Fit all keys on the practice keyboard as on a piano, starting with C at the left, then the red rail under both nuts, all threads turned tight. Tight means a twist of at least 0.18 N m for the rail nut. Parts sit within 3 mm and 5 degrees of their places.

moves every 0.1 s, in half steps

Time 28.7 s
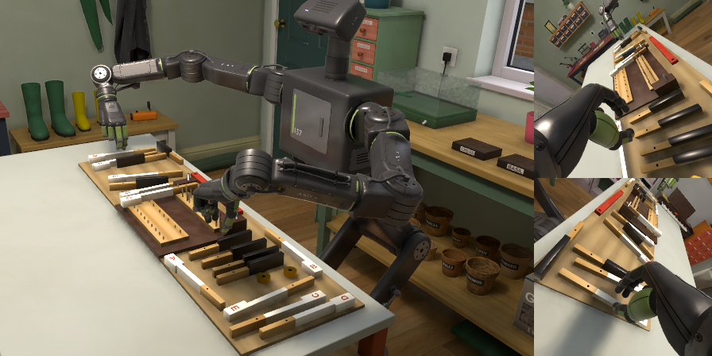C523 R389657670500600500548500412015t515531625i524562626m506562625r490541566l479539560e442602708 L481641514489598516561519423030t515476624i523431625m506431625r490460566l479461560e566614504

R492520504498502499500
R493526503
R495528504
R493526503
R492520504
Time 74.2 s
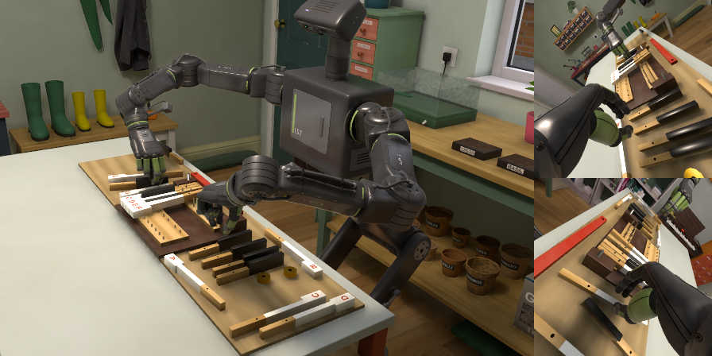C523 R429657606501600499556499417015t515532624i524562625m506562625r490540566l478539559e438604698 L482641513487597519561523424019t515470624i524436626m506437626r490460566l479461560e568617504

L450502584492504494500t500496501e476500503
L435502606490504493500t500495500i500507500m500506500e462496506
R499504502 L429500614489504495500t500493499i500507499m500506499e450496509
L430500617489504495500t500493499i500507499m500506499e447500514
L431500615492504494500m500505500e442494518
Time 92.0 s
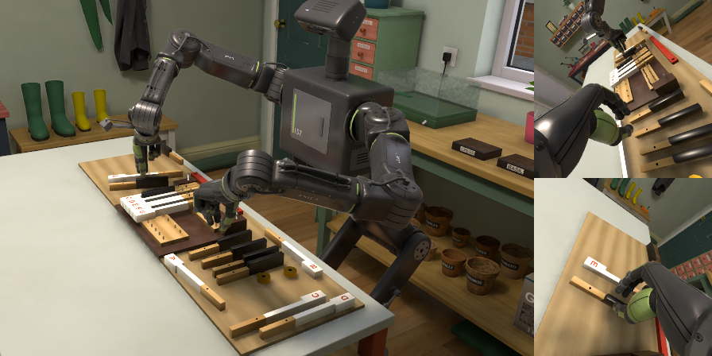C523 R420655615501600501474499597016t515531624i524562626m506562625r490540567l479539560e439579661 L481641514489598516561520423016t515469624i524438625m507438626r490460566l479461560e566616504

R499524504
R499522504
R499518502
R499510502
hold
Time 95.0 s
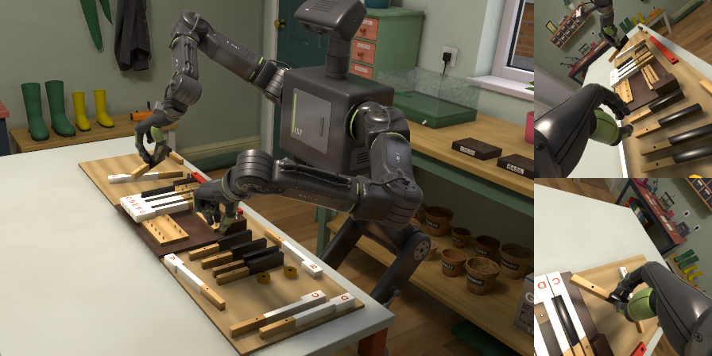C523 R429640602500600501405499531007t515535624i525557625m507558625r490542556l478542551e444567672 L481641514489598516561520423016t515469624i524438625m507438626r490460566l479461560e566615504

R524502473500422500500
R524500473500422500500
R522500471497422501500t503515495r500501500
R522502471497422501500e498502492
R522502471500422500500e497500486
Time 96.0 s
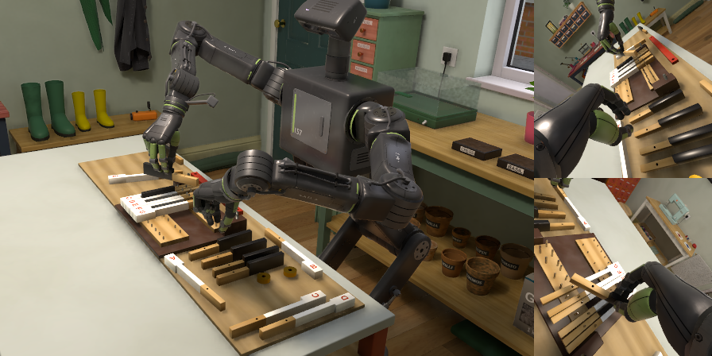C523 R442640584500600498460499408007t515535624i525557625m507558625r490543556l478542551e441577687 L481641514489598516561520423016t515469624i524438625m507438626r490460566l479461560e566615504

R520502470500420500500
R520502470500420500500
R523502470497422501500
R522506471497426501500
R520512477497432501500
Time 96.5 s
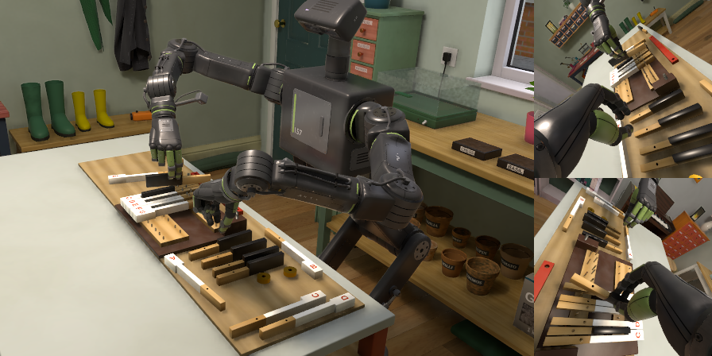C523 R449640575502600498530498405007t515535624i525557625m507558625r490543556l478542551e436590679 L481641514489598516561520423016t515469624i524438625m507438626r490460566l479461560e566615504

R513528487498456499500e495520419
R505540496500480500500
R499528502
hold
R498502503
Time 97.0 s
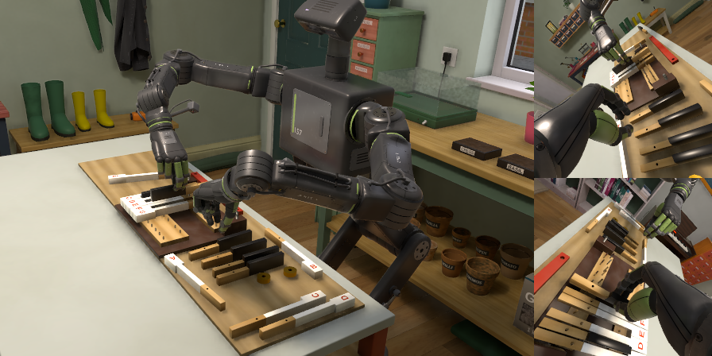C523 R451646573503600498550497413007t515535624i525557625m507558625r490543556l478542551e434595673 L481641514489598516561520423016t515469624i524438625m507438626r490460566l479461560e566615504

hold
hold
R501508503497498501500
R501514503496494502500
R499514504
R499510504
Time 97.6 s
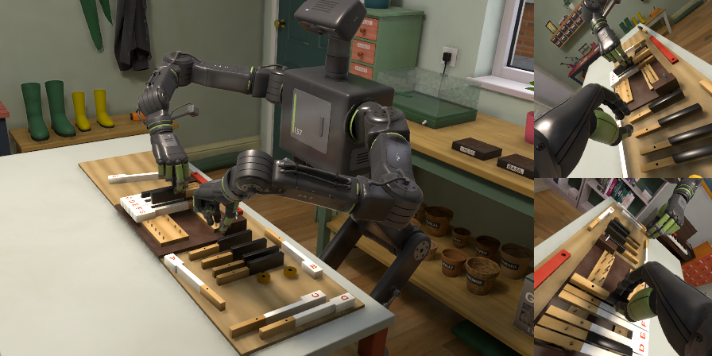C523 R451648572501600496552496414007t515535624i525557625m507558625r490543556l478542551e434597674 L481641514489598516561520423016t515469624i524438625m507438626r490460566l479461560e566615504

R498508503
R498508503
R499508502
R501508503
hold
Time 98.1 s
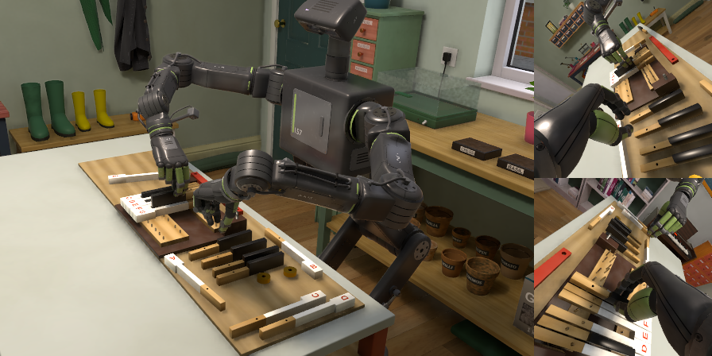C523 R451650572502600497552496414007t515535624i525557625m507558625r490543556l478542551e434598673 L481641514489598516561520423016t515469624i524438625m507438626r490460566l479461560e566615504

hold
hold
R499506504
R499510504502502501500
R499512504
R498514503
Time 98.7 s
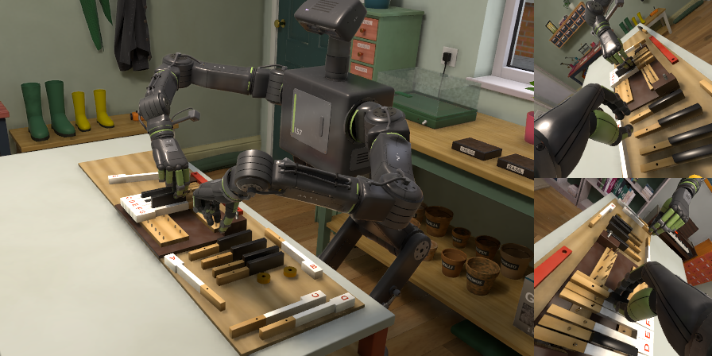C523 R451652573501600497551497414007t515535624i525557625m507558625r490543556l478542551e434598673 L481641514489598516561520423016t515469624i524438625m507438626r490460566l479461560e566615504

R498518503
R499518504
R499512504
hold
hold
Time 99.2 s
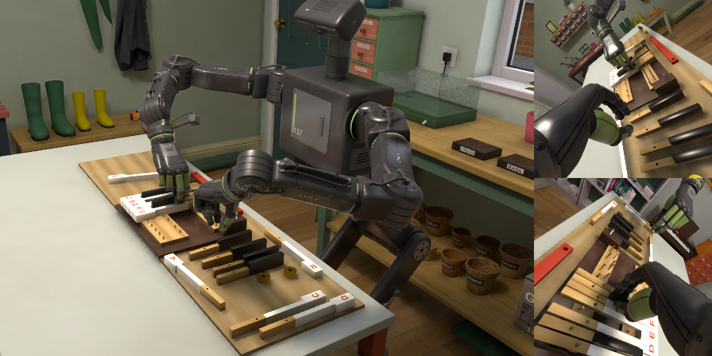C523 R451655573501600497551497414007t515535624i525557625m507558625r490543556l478542551e434600673 L481641514489598516561520423016t515469624i524438625m507438626r490460566l479461560e566615504

Rt501508498i499496499m499497499 L500500507500486500500
Rt500499500i500499500m500499500 L502500511502468501500
R498500503t500498500i500502500m500502500 L504502515503450499500
R499494504t500497500i500503500m500503500 L502502518503434499500
R499474504 L503502521504428501500
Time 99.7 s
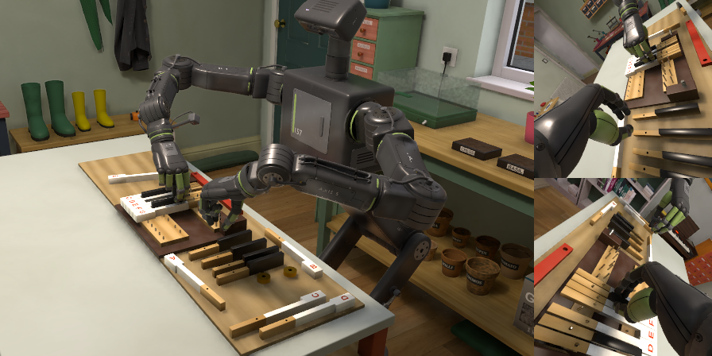C523 R451653573501600497551497414013t515533624i525560626m507561625r490543556l478542551e434599673 L482641516483598512587521456016t515469624i524438625m507438626r490460566l479461560e577615503

R494454508t501500500m500500499e505464465 L503500524506426502500
R473446532498500496500t500498500i499504500m500502500r500500503l500499501e504466491 L503502524506428499500
R449450560495502494500r500500504l500498505e504478519 L501502523507430497500
R430470581492502494500r500496505l500499504 L499502526507430497500
R421490591490502493500m500501500r500498506l501499506 L499502526507428497500
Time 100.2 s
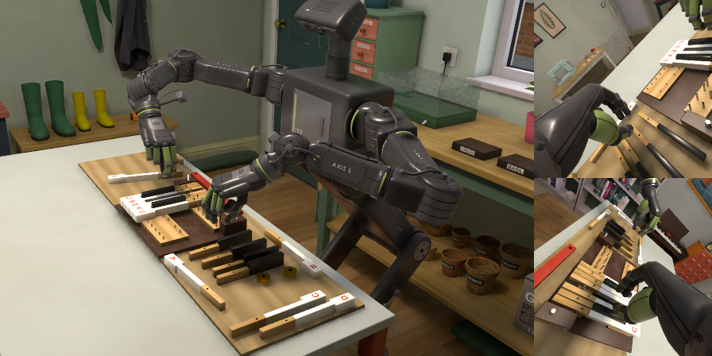C523 R440642586504600492550491414018t515531624i524564626m507563625r490541561l478540555e435597685 L483641521478597504596521520016t515469624i524438625m507438626r490460566l479461560e585612504

R417502593491504492500t500499500r500500503 L499504523507428497500
R418506592491504492500r500501503l501499504e508508534 L498504521508426496500e479498498
R423504588493502493500r500500502l500500502e507500524 L498502521509426497500
R429504582493502493500 L498500521508426496500
R446504565495502494500r500499501 L498502521509426494500
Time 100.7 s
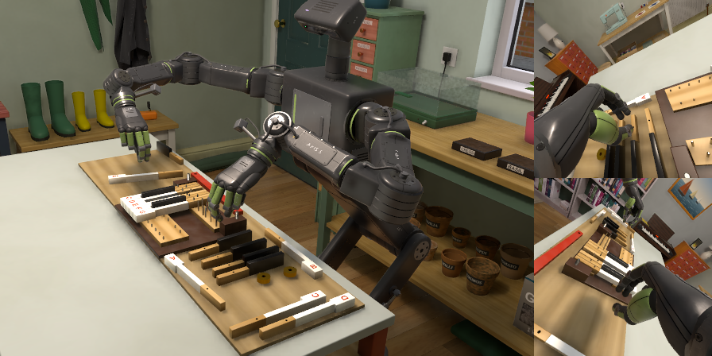C523 R421642607510598484546481413019t515530624i524564626m507563625r490541565l478539559e439603701 L483641525479598497566517573016t515469624i524438625m507438626r490460566l479461560e566613504

R462502544 L498502521510426492500e443490509
R480502523 L498504521511426491500e450466509
R493502507500500500500e492490483 L498504521510426490500e460426512
Re494488484 L499502519510426490500e474396514
L500498517510426492500e481396521
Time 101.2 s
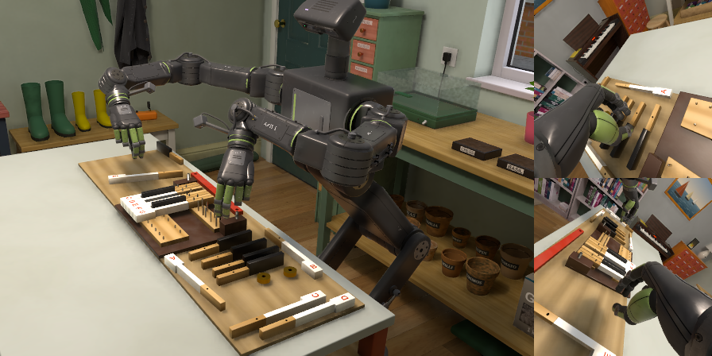C523 R416642612512598483546479413019t515530624i524564626m507563625r490540566l478539559e440604703 L483641530491599494499506600016t515469624i524438625m507438626r490460566l479461560e541598511

R499504504 L499500519510426492500e487416523
L498502518510428492500e490438522
L499526516510434492500e494470513
L501554513508446491500e498494503
L500560507506466495500e505500496
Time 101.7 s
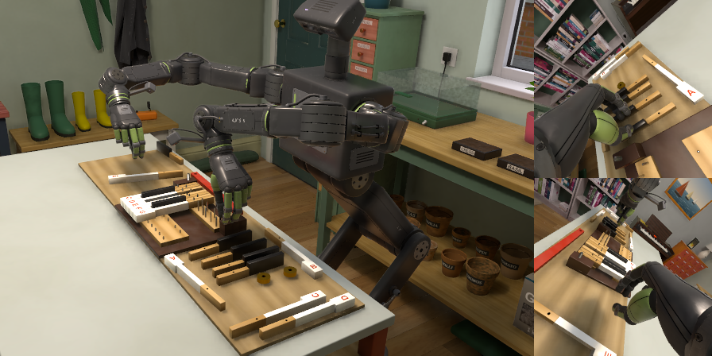C523 R416642612512598483546479413019t515530624i524564626m507563625r490540566l478539559e440604703 L484646533499600499447500585016t515469624i524438625m507438626r490460566l479461560e529584521

L499550504e519500486
L499528504e525500481
L499510504500500500500
hold
L499500502
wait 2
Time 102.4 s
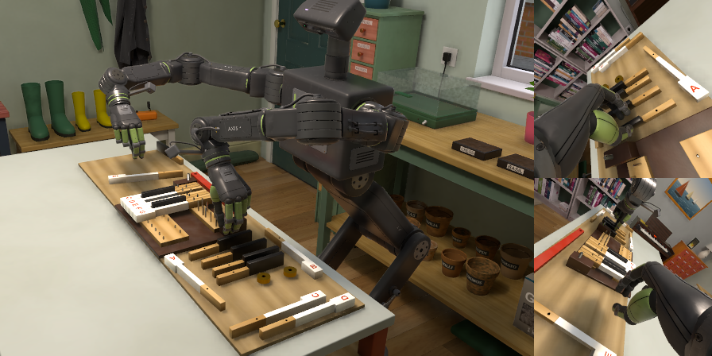C523 R416642612512598483546479413019t515530624i524564626m507563625r490540566l478539559e440604703 L484653534500600501442500581016t515469624i524438625m507438626r490460566l479461560e527583523

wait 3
L499500502
hold
hold
L497512501e529500479
L497522501e525500481
L499526502e525500481
L499524502e525500481
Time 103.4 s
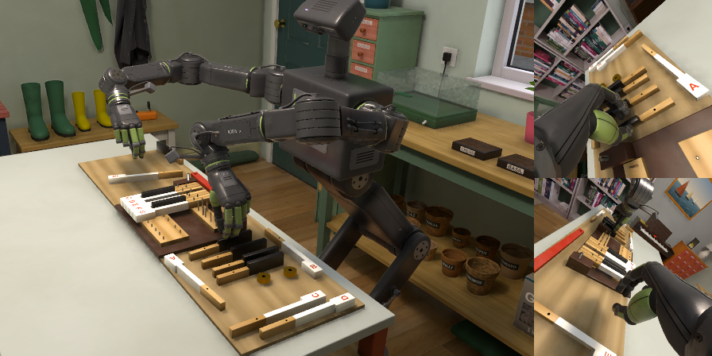C523 R416642612512598483546479413019t515530624i524564626m507563625r490540566l478539559e440604703 L484657533500600501442500581016t515469624i524438625m507438626r490460566l479461560e527583524

L499520502
L499514502
L499510502
hold
hold
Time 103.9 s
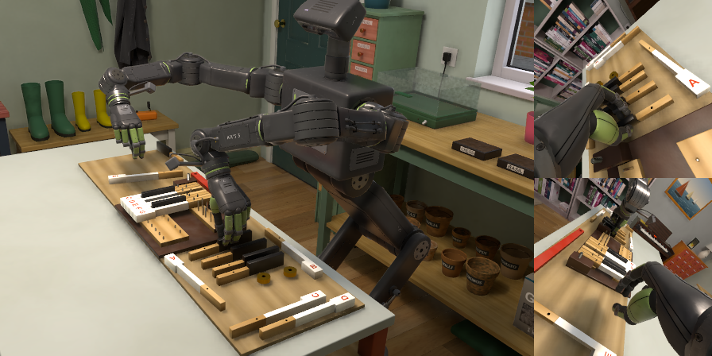C523 R416642612512598483546479413019t515530624i524564626m507563625r490540566l478539559e440604703 L484660533500600501442500581016t515469624i524438625m507438626r490460566l479461560e526584524

Lt500495500i500505500m500506500
hold
Lt500495500i500505500m500506499
Lt500498500i500501500m500502499
Lt500493498i499503499m499504498r500500499l500499499
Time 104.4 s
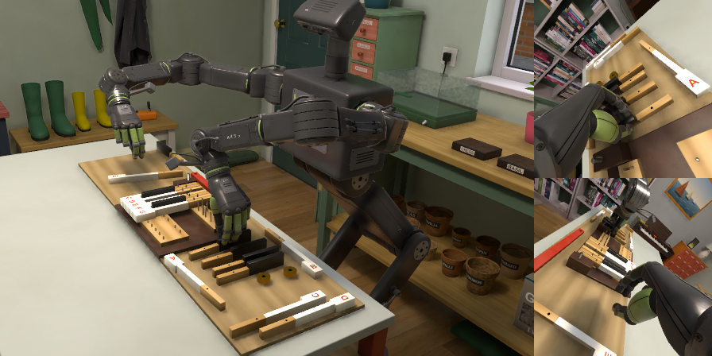C523 R416642612512598483546479413019t515530624i524564626m507563625r490540566l478539559e440604703 L484660533500600501442500581010t515467625i524442626m507443626r490460566l479461560e526584524

Lt501487496i499505498m499506497r500500497l501499498
Lt501484494i499507497m499508496l501500497
Lr500500497l501500497
Lt501485495i499508498m500509497r500500497
Ll500500498
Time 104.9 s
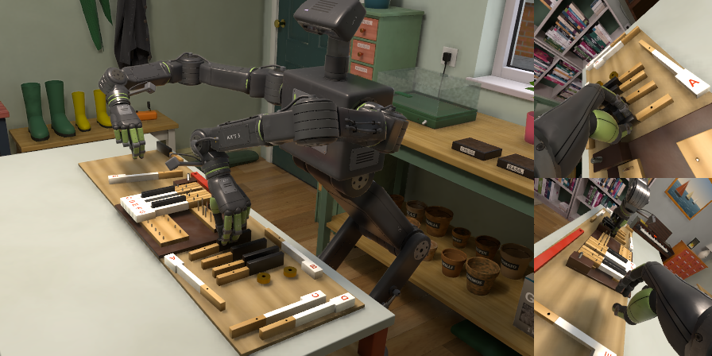C523 R416642612512598483546479413019t515530624i524564626m507563625r490540566l478539559e440604703 L484660533500600501442500581007t515465624i524443626m507443626r491460561l479461556e526584524

Lr499500497l500500498
hold
Lr500499497l500499498
L501496503
L501474503e535478480
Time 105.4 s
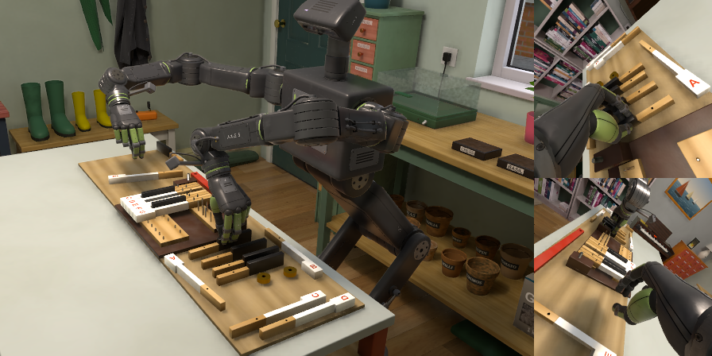C523 R416642612512598483546479413019t515530624i524564626m507563625r490540566l478539559e440604703 L484659533500600501442500581007t515465624i524443626m507443626r490459558l479460553e526584524

L497448505500502500500r499499498l500499498e538450490
L489416512500516500500e546432497
L484402520500534500500e553420504
L479430531500552500500i498507497m499508496r500498499l500499500e548440501
L471470538500566500500e541472487
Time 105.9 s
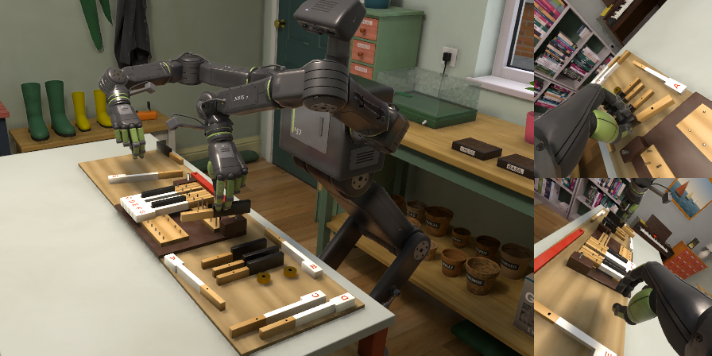C523 R416642612512598483546479413019t515530624i524564626m507563625r490540566l478539559e440604703 L481641537500600501462499593007t515465624i524443626m507443626r490458556l478459551e530567530

L467496541500574500500e539492475
L466500540500574500500e540502467
L467500541500574500500e543512459
L467500541501574503500
L469502542501574503500
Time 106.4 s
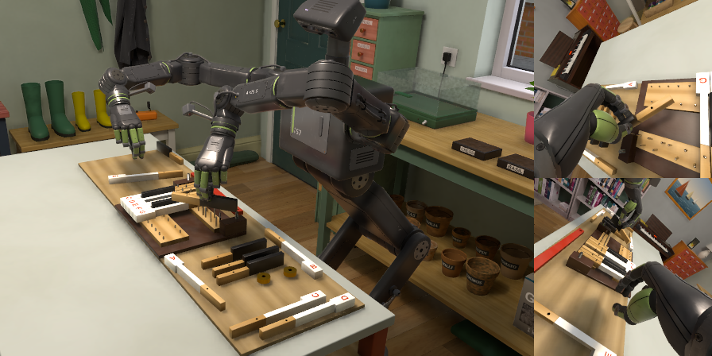C523 R416642612512598483546479413019t515530624i524564626m507563625r490540566l478539559e440604703 L473640547501600501530499595007t515465624i524443625m507444626r490457556l478458551e532567529

L467500541499574502500
L467500541499572502500e550514455
L467500541502572501500e553518454
L467502541502574501500e553524451
L468502539501574503500e550530452
